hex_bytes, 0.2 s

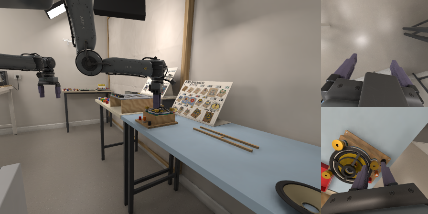R -15 137 801, 0 100 0, -22 0 -98, 36. L -713 128 946, 0 100 0, 100 0 -1, 94. Camera 1055, 1 18 98, 100 -4 0

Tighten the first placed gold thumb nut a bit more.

8008008008008008009DE800800800800800800000
